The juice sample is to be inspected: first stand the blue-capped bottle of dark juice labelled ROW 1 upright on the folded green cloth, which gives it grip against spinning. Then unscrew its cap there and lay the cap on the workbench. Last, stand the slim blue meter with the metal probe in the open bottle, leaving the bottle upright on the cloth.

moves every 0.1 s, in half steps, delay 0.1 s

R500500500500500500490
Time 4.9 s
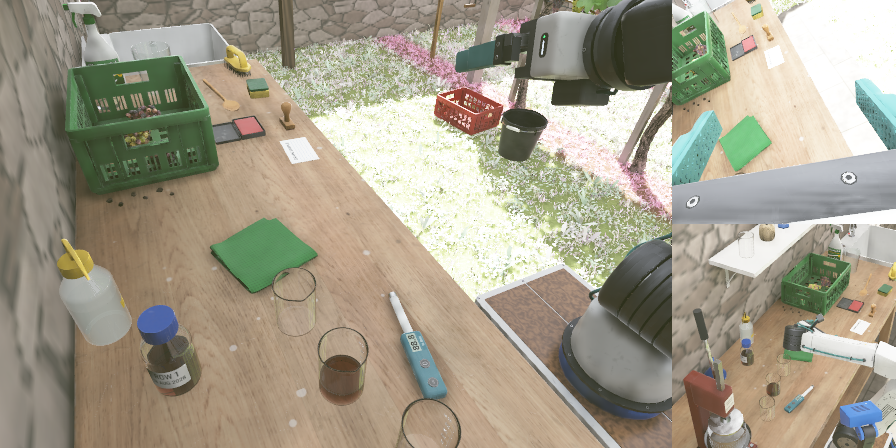C540 R547543370473543586596514523110

R493506498494504502500
R479518495485510505500
R462530490468518511500
R448542487453528517500
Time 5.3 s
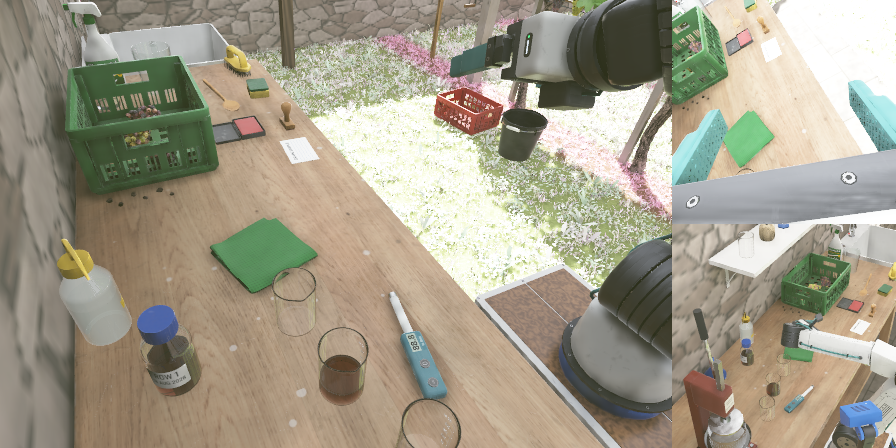C540 R544546370476549584597519517100

R439550484441538525500
R433554479435546532500
R434552477432554535500
R434548477432558535500
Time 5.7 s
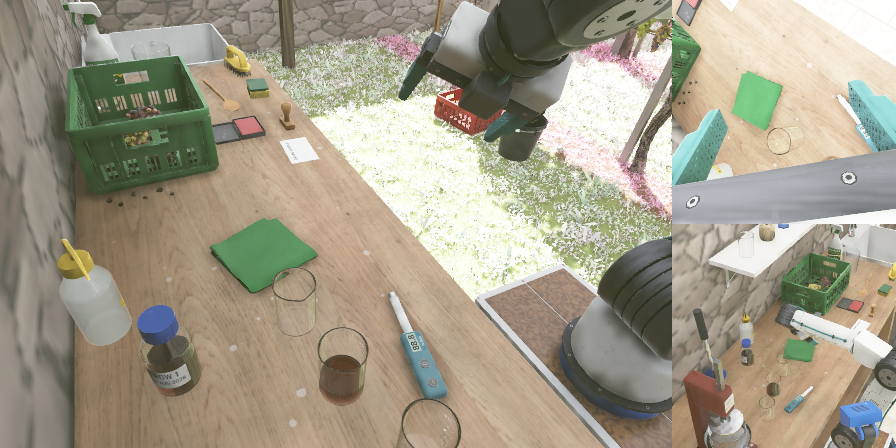C540 R530558366485579560589537473100

R439544477433560532500
R441540477434562530500
R441538478435566527500
R442536480437568525500
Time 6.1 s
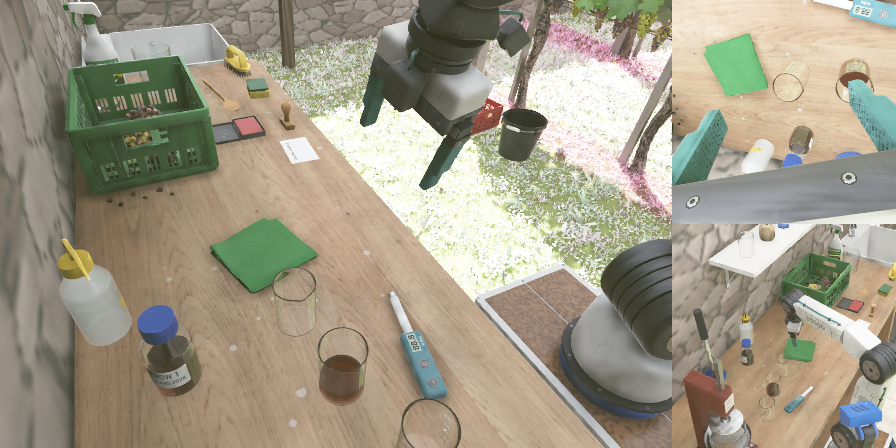C540 R516567361483596521553527419100

R444534480437568520500
R444532480438570516500
R444530480437572514500
R445528482438572510500
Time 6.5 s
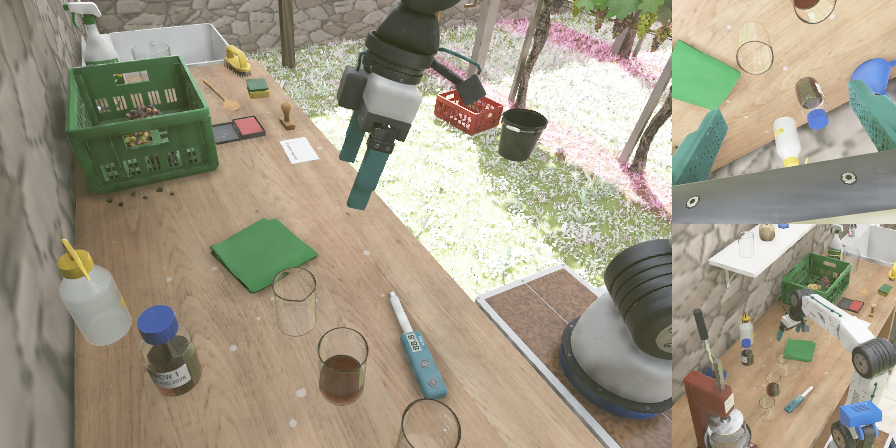C540 R503575357470595487499486401100

R445528482436572504500
R443530482436570499500
R444528486435570498500
R444528486437570495500
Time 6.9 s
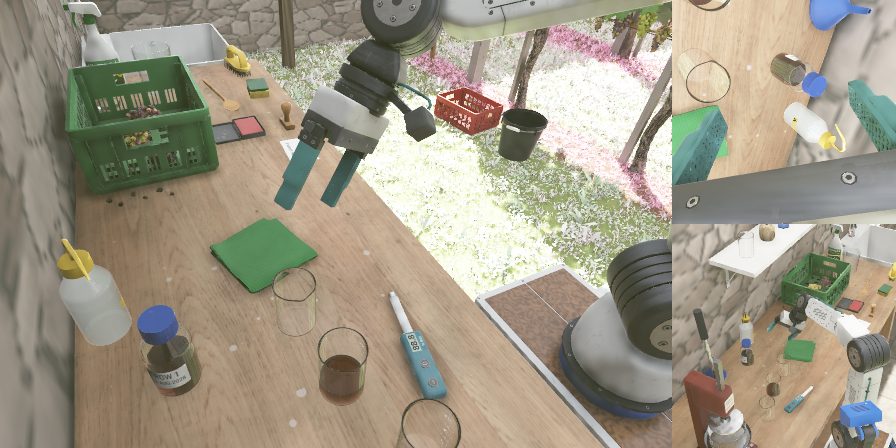C540 R489581354454581465451443433100

R444530486435570491500
R444532486434568487500
R445534488435568485500
R447540487436568482500
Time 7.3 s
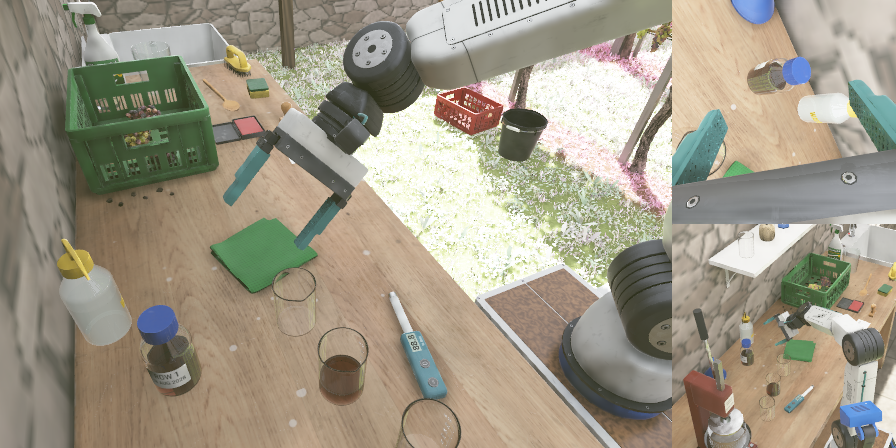C540 R477587352437565457427431502100

R447544487435566479500
R448550487434566477500
R451554488439562477500
R457552488446556479500
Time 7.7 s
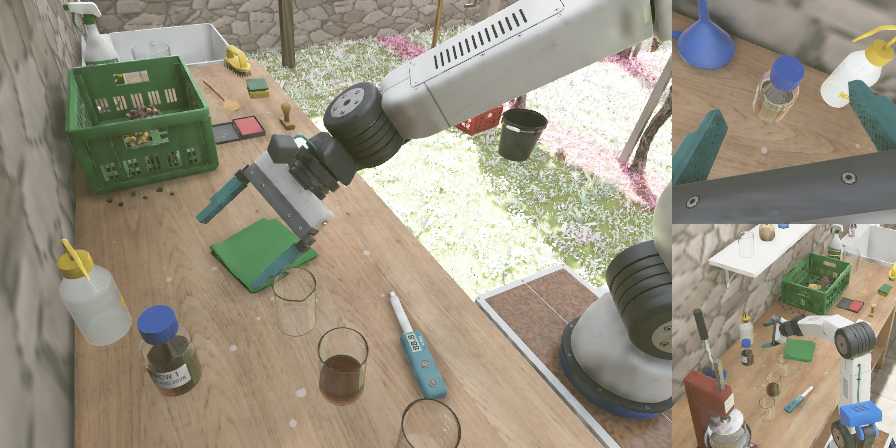C540 R464598349426556463437461567100

R464550487457546479500
R471544491466536482500
R480532492477526489500
R488520496485516495500
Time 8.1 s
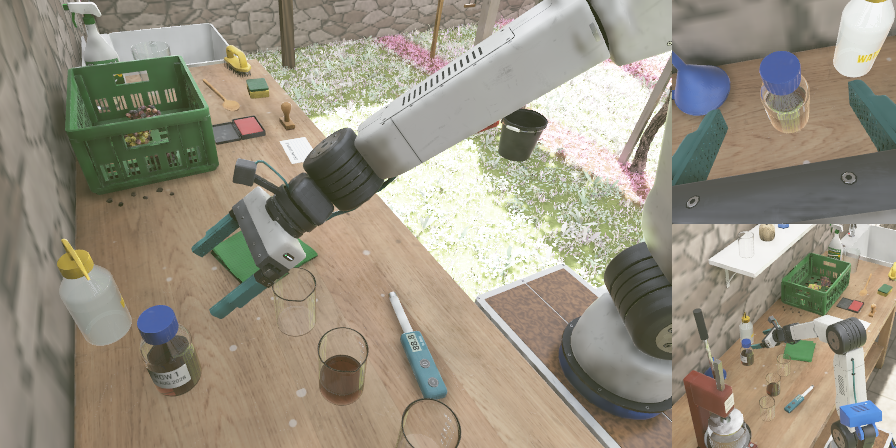C540 R457609348423556470461494592100

R493512498492508496500
R497504499
R499498498500500500500
hold
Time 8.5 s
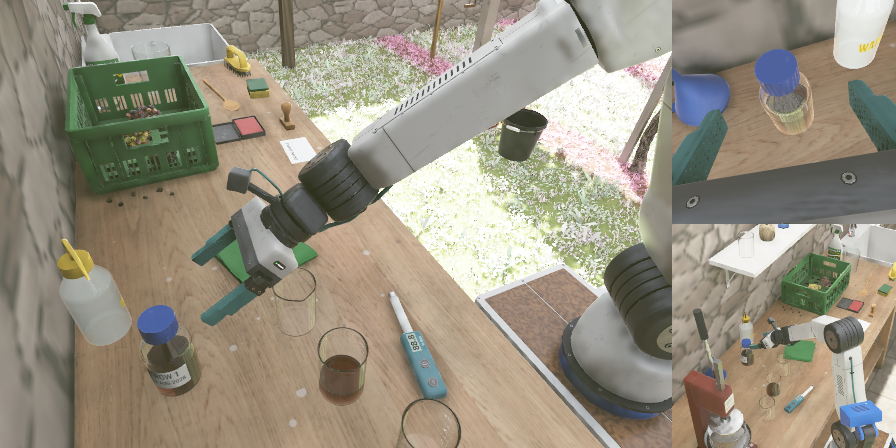C540 R455611347422556472466500594100

hold
R502500499
R499504498
R487518494
R474536486
R460558478
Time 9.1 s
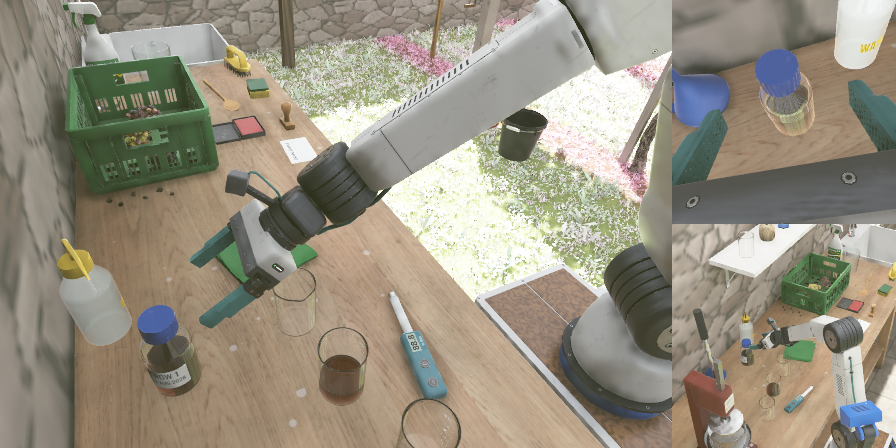C540 R454612346422556472466500594100

R453572474
R451576475
R455570480
R463558486
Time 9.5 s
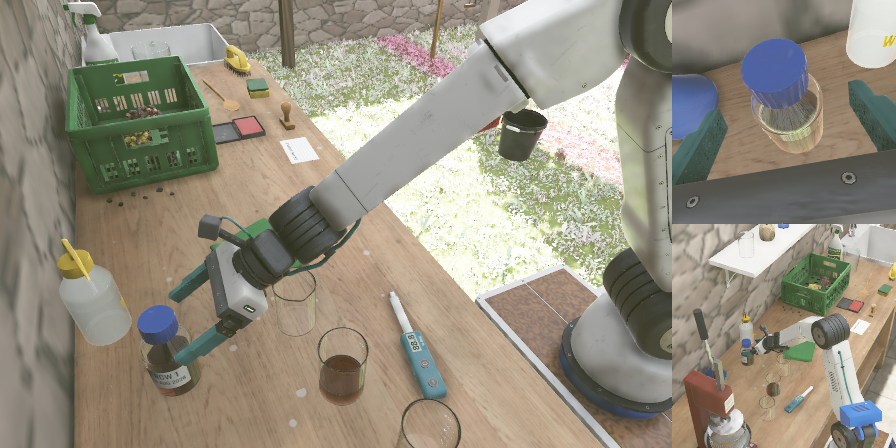C540 R444627341422557472466500594100

R473544489
R480534492
R485524495
R493512498
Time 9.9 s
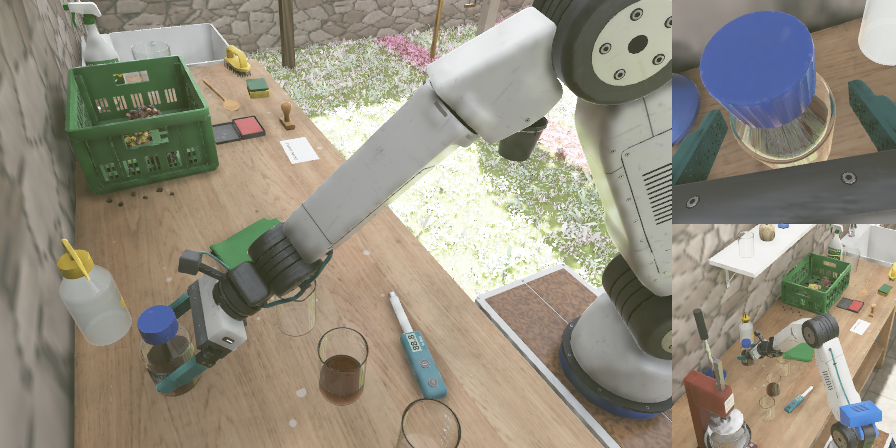C540 R437638339422556472466500594100

hold
hold
R502498499500500500460
R500498500500500500460
R500500500500500500460
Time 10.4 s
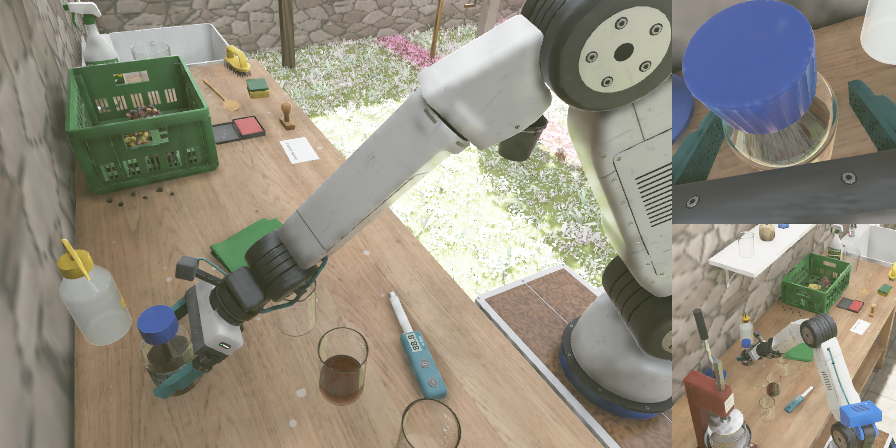C540 R437640338422556472466500594100

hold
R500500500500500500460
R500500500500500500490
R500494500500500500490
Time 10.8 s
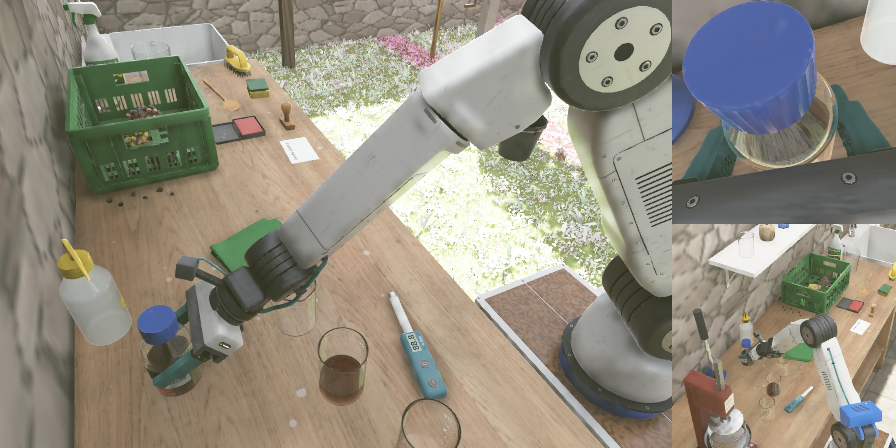C540 R436640339422556472466500594067

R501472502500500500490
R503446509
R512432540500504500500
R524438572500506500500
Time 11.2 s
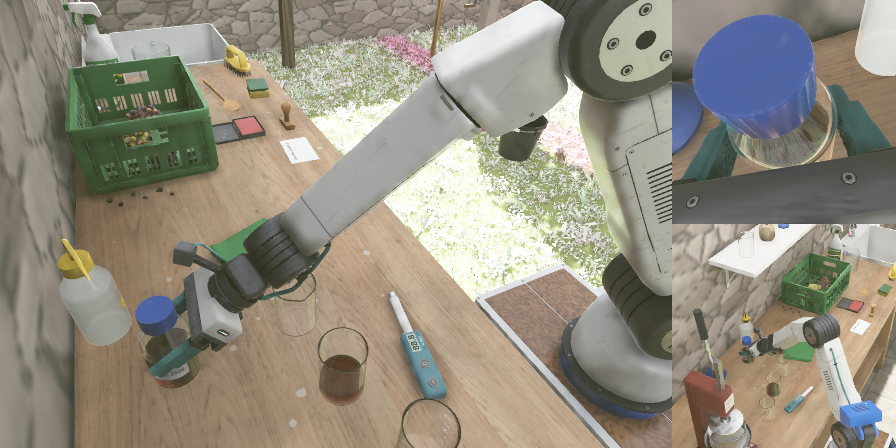C540 R437632340422556472466500594069

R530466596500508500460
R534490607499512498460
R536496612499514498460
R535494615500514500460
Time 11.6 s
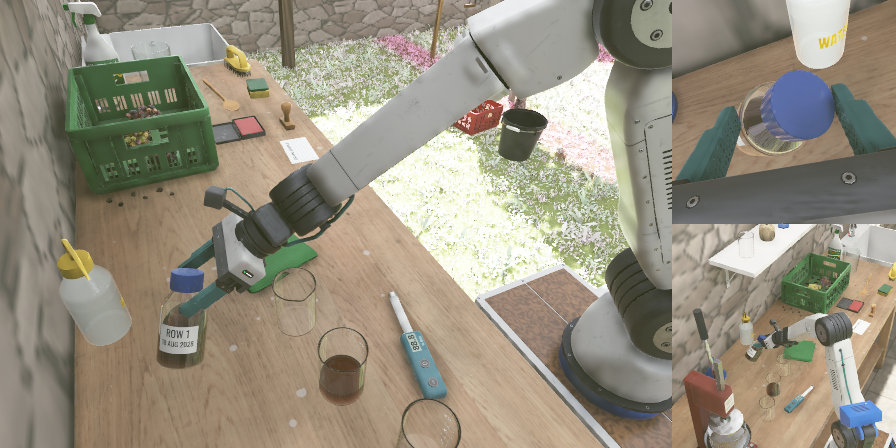C540 R444625362421557478473501596075

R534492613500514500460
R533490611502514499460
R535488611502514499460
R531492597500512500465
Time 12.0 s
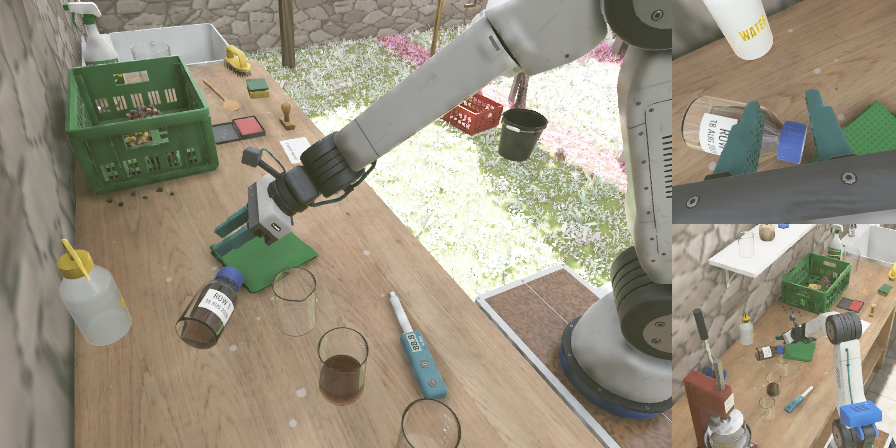C540 R453623387419557486484500599035

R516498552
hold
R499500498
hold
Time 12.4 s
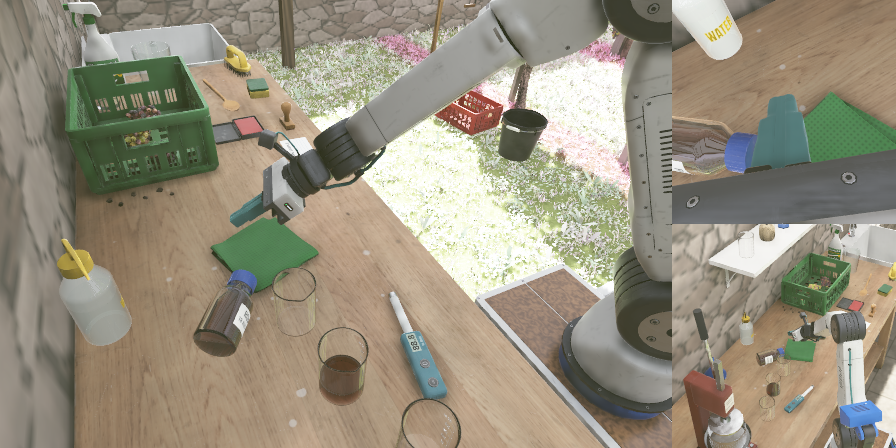C540 R456623397418557489487501599000

hold
hold
R501500496511488502540
R500498494523474505540
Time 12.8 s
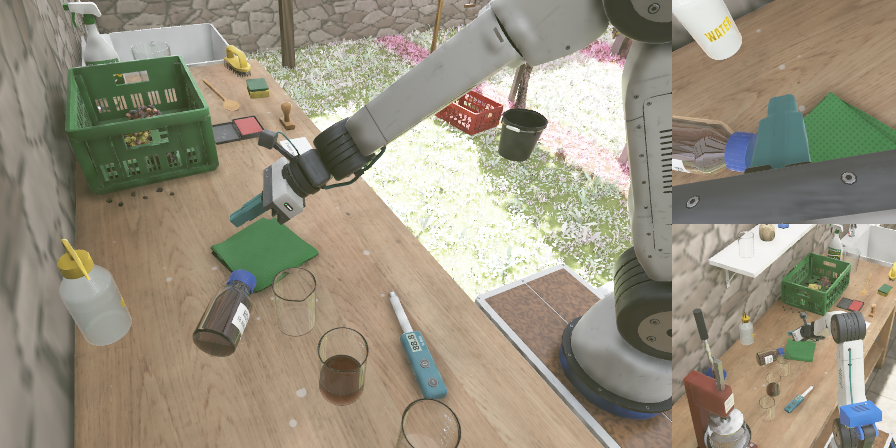C540 R456622397418557489486499599000

R499498490537458508540
R499498485552444513540
R499498485559436517540
R500500487560432519540
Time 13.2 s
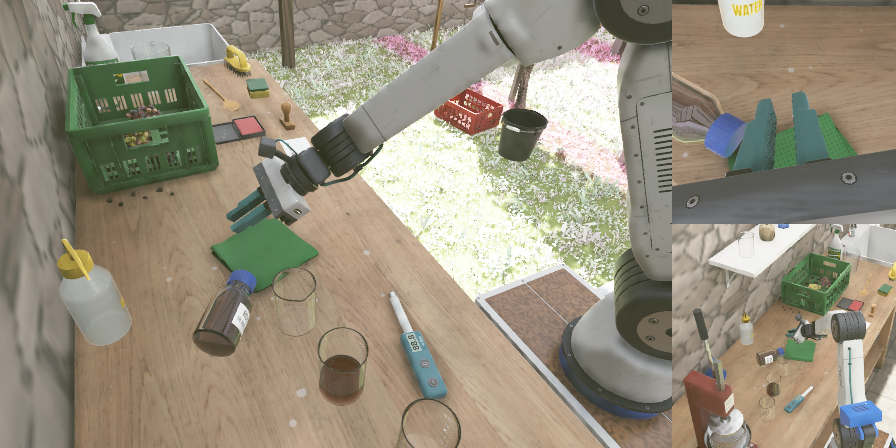C540 R456622394420556479454466582030

R502502487561430521540
R502502487561430523531
R502502487558428526500
R502502489556428527500
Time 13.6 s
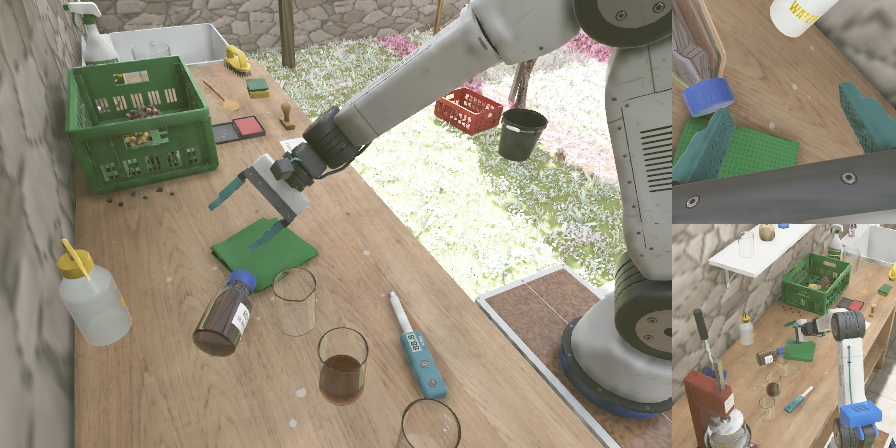C540 R456622391427558464433430525086

R503504490554428527500
R502504489553426530500
R503506490551424531500
R505508490549424531500
